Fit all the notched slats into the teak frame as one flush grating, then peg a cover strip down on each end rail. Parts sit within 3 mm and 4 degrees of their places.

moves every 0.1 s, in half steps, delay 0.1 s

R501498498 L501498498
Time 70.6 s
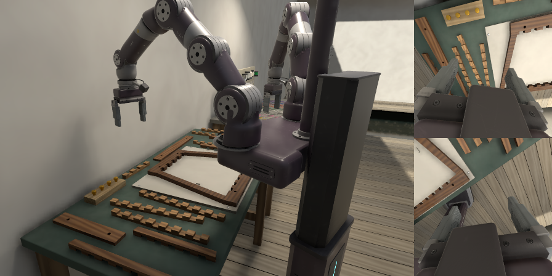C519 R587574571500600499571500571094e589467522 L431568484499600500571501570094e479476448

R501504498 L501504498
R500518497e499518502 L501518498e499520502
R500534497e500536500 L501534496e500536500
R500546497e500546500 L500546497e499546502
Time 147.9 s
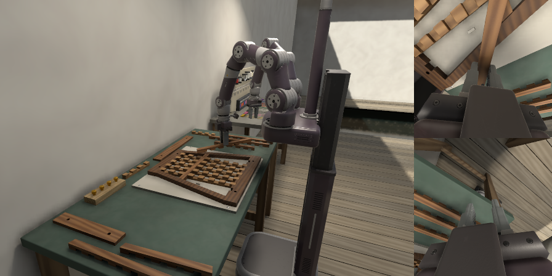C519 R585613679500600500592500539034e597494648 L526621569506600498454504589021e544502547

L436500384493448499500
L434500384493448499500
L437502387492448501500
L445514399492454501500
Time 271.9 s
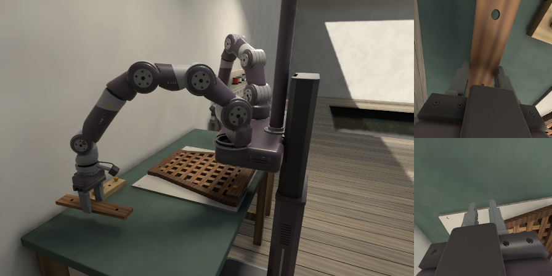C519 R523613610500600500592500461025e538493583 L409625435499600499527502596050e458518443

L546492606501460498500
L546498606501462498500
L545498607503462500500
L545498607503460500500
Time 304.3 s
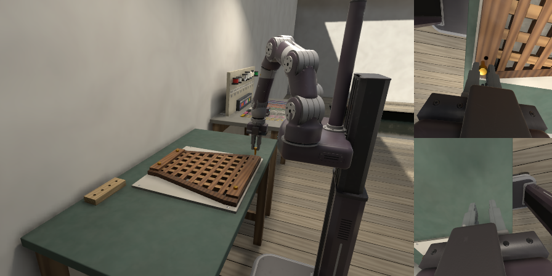C519 R585613618500600499592500461025e600493591 L566618545499600500408499540017e573500512

hold
L497506500
L496514502
L493516502503500500500
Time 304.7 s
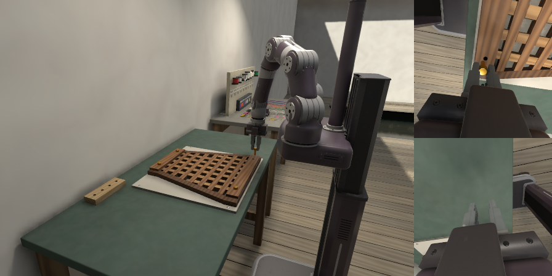C519 R585613618500600499592500461025e600494591 L565618545499600500408499540017e573500513

L492514501
L494508500
hold
hold
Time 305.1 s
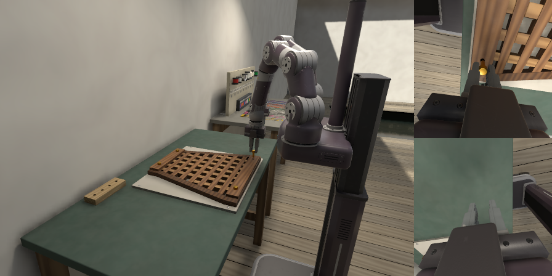C519 R585613618500600499592500461025e600493591 L563622546500600501408499540017e572503514

hold
hold
hold
L501498496
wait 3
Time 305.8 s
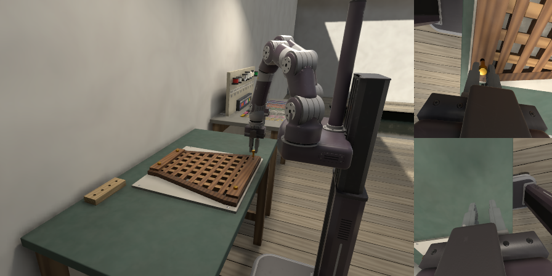C519 R585613618500600499592500461025e600493591 L563621546500600501408499540017e572503514

L503506497
L503514497
L501514498
L501508498
L501504498
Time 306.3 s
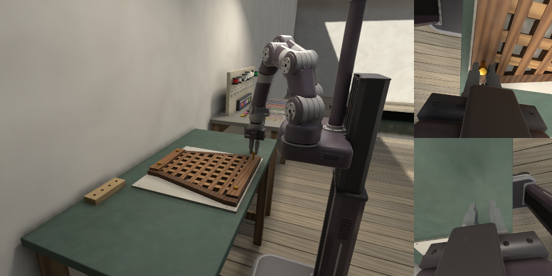C519 R585613618500600499592500461025e600493591 L564624546500600501408499540017e571504515

hold
hold
hold
L501506496
L501514496
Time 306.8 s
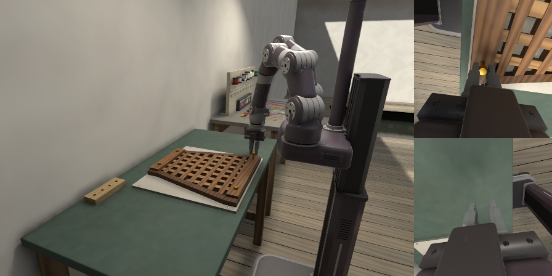C519 R585613618500600499592500461025e600493591 L564625546500600501408499540017e571505516

L501518496
L503518497
L503518497
L500514497499500502500
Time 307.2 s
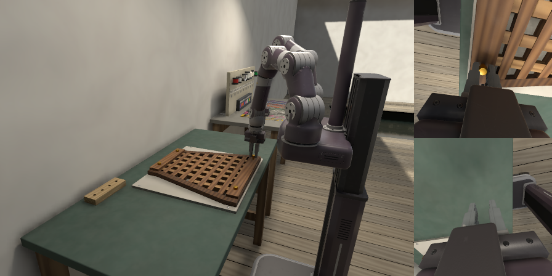C519 R585613618500600499592500461025e600493591 L564628546500600501408499540017e571508518

L500508497
hold
hold
hold
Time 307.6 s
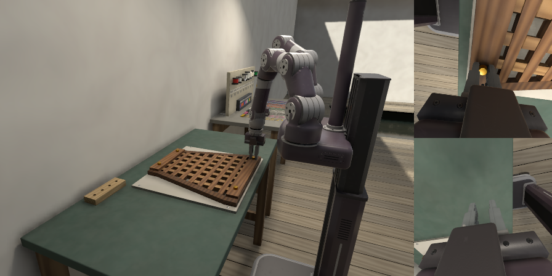C519 R585613618500600499592500461025e600493591 L564631546499600501408499540017e571510519

L501498496500500500510
L501498496500500500508
hold
hold
